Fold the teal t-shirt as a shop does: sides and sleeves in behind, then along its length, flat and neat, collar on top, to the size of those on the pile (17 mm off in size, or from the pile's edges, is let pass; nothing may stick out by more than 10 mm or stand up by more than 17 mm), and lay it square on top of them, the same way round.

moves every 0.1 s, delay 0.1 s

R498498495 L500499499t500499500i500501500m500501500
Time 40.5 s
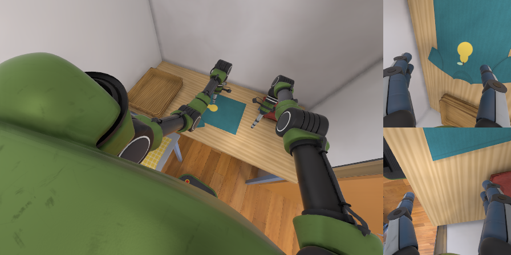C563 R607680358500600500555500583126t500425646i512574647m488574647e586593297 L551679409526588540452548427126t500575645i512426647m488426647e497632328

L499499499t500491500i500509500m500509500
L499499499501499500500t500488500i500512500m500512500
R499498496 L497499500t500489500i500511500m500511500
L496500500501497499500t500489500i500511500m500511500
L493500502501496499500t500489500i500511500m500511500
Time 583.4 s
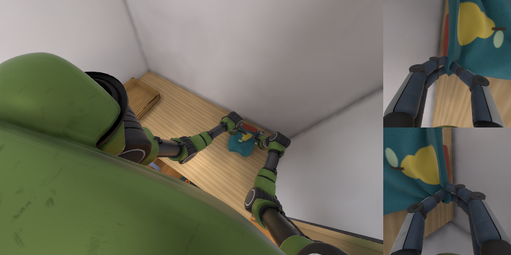C563 R617713342511568572535429561000t500492646i512506647m488509648e570652240 L588713359556569545464570438000t500511645i512494647m488495647e492650296

R503504504 L502504505
R504506507499501500500 L504507508
R505508509 L506509510
R506509510 L506510511499501500500
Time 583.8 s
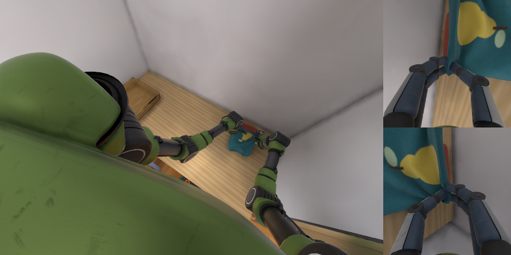C563 R619715344512568572536429561000t500492646i512506647m488509648e572651243 L589715361556569545464570438000t500511645i512494647m488495647e495648298

R506509510 L506509511
R506510510499501500500 L506510511
R506509510 L506509511
R506509510 L506509511500501500500
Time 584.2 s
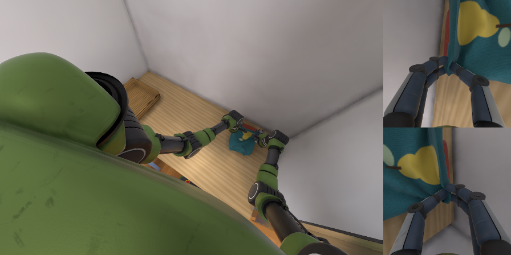C563 R620718347512569572536430561000t500492646i512506647m488509648e574649246 L591718364556570544463569438000t500511645i512494647m488495647e498646301

R506509510 L506509511
R505509509500501501500 L505509511
R504506507 L503506508
R502503504 L501504505
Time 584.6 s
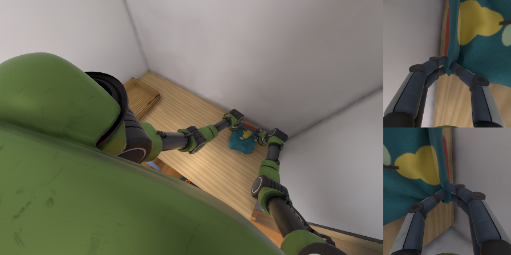C563 R623722351512569571537430562000t500492646i512506647m488509648e578646252 L594722368557570544463569438000t500511645i512494647m488495647e503642306

R500501501
hold
L499498499
hold
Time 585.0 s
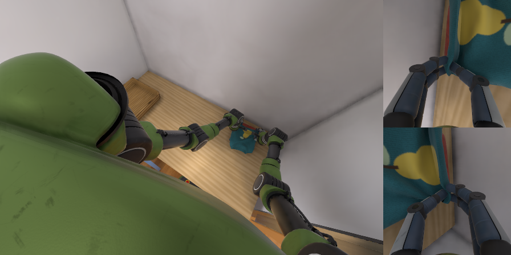C563 R623723352512569571538431561000t500492646i512506647m488509648e579645253 L594723370557570544463569438000t500511645i512494647m488495647e505640307

hold
hold
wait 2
R499498499
Re501505501 Le499506500
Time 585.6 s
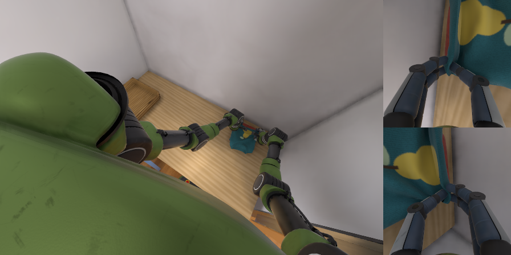C563 R623723352512569571538431561000t500492646i512506647m488509648e579645254 L595723370557570544463569438000t500511645i512494647m488495647e505640308

Re500510500 Le497511499
Re499514499 Le496517498
Re499516499 Le496518497
R500498499e499519498 L499498500e496521497
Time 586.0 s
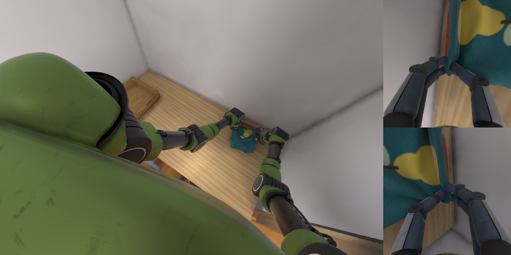C563 R623719352512569571538431561000t500492646i512506647m488509648e578645252 L595719370557570544463569438000t500511645i512494647m488495647e503641306

Re499521498 Le496523497
Re499524498 Le496526497
Re499525499 Le496527497
Re499526499 Le497528498
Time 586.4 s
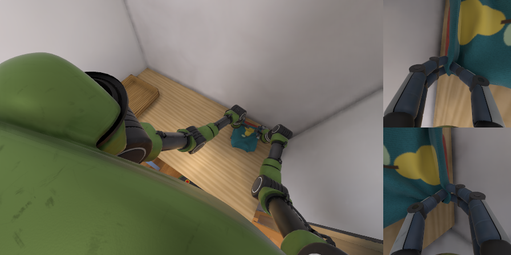C563 R624712352512569571538431561000t500492646i512506647m488509648e577645251 L595712370557570544463569438000t500511645i512494647m488495647e502641305

Re499526500 Le498527499
Re500526500 Le498527499
Re500525501 L499499499e499527499
Re501525502 Le499526500
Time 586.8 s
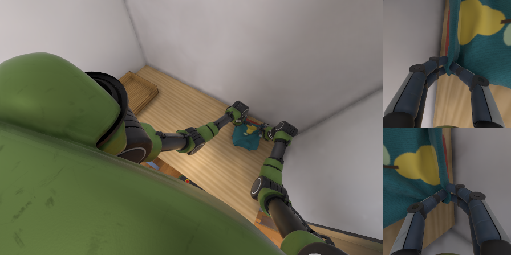C563 R624702352512569571538431561000t500492646i512506647m488509648e577647250 L595702370557570544463569438000t500511645i512494647m488495647e500644304

R499499500e501524502 Le500526500
Re501524503 Le501525501
Re502524503 Le501525501
Re502523504 Le502523502
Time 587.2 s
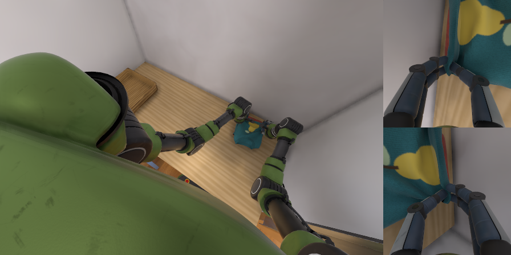C563 R624694352512569571538431561000t500492646i512506647m488509648e577646250 L595694370557570544463569438000t500511645i512494647m488495647e500643304

R499500499e502520504 Le502520502
Re502516504 Le502517502
Re502513503 L499500500e502513502
Le502510502
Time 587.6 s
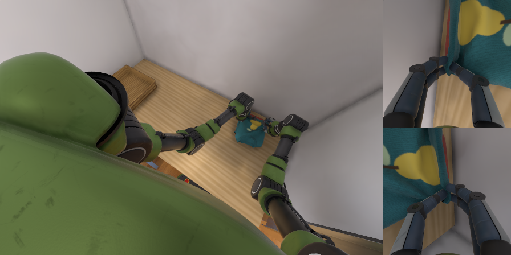C563 R624687352512569571538431561000t500492646i512506647m488509648e577646251 L595687370557570544463569438000t500511645i512494647m488495647e500643304

hold
hold
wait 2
R500500500499500500500
R500501501 L500501500
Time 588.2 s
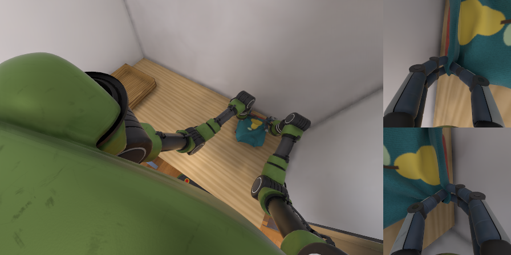C563 R624684352512569571538431561000t500492646i512506647m488509648e577646251 L595685370557570544463569438000t500511645i512494647m488495647e501643305

R502502503498500500500 L501503503499501501500
R503504504497500501500 L502504505497501501500
R504505506496500502500 L503505507496501502500
R504507507496501502500 L504505507496501502500
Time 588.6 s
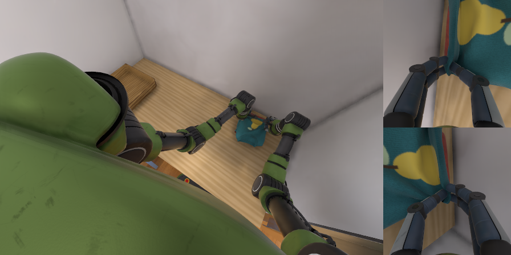C563 R624685353512571569538432563000t500492646i512506647m488509648e578645253 L595686371556571542462568437000t500511645i512494647m488495647e502642306

R504507507496501502500 L504506508497501503500
R504506507496501502500 L504506508497501502500
R504506507495500502500 L504506508496500503500
R505505508495500503500 L505505508495500503500
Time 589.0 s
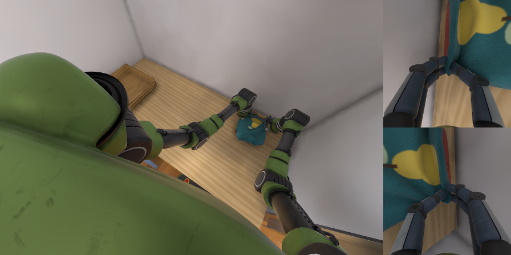C563 R626688355511575566541436566000t500492646i512506647m488509648e581642257 L597688373555574539459564435000t500511645i512494647m488495647e505639309

R505505508495500503500 L505505509495500503500
R505505508495501503500 L505505509495501503500
R505504508495501503500 L504504508495501503500
R504503507495501503500 L504502507495501503500
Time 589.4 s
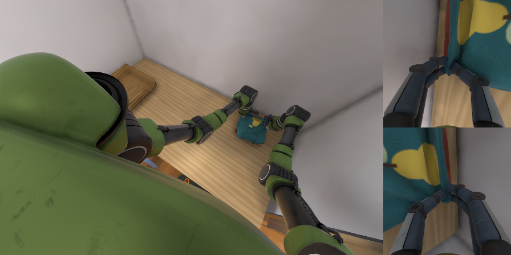C563 R628691358508579561543442569000t500492646i512506647m488509648e584637263 L599691376552578534457558431000t500511645i512494647m488495647e510633315

R503502505496500502500 L502501505496500502500
R501501502 L501501503
L499500501499500501500
L499499500
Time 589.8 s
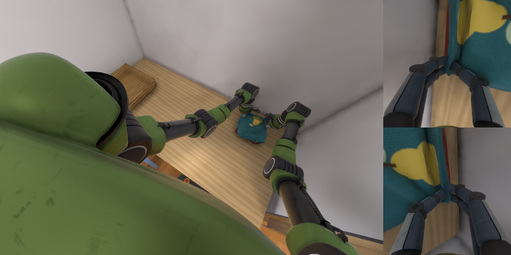C563 R629692360506582557545447572000t500492646i512506647m488509648e587632268 L600692378550581530455554429000t500511645i512494647m488495647e514627319

hold
hold
hold
R499498499 L498498499
R498496498501500499500 L497496498501500499500
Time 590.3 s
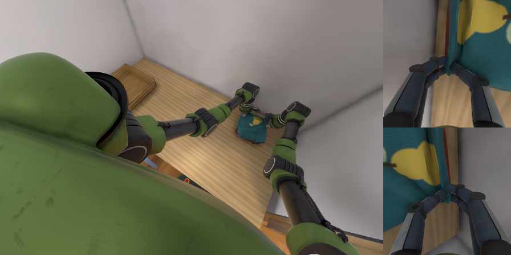C563 R629692360506582557545447572000t500492646i512506647m488509648e587632268 L601692379549582529454553429000t500511645i512494647m488495647e515627319

R498494496502500499500 L497494496502500498500
R497491494504500498500 L496492494504499498500
R496488493506500497500 L496488493505499497500
R495485491507500496500 L494485490506499497500
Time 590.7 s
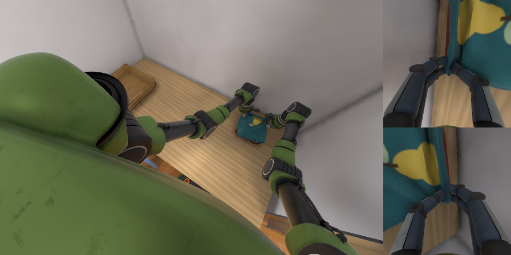C563 R629690359507580559544444570000t500492646i512506647m488509648e585636264 L600690377551580532456556430000t500511645i512494647m488495647e512631316

R494482489509499495500 L494482488506499496500
R493479487509499494500 L493479486508499495500
R492478485510499494500 L492478485509499494500
R492477484510500494500 L490477484509499494500
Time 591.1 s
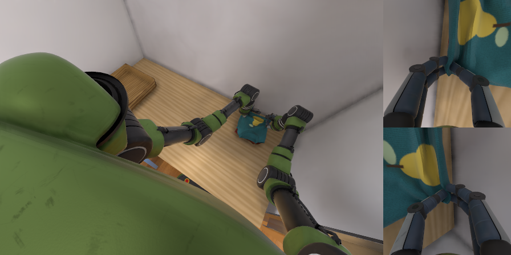C563 R627684357511574566540436565000t500492646i512506647m488509648e582641258 L598684374554576538459562433000t500511645i512494647m488495647e508637311

R491477484510499494500 L490477483509499494500
R491477484509499494500 L490477483509499495500
R491477484509499495500 L490478483509499495500
R492478483509499495500 L490478482509499495500
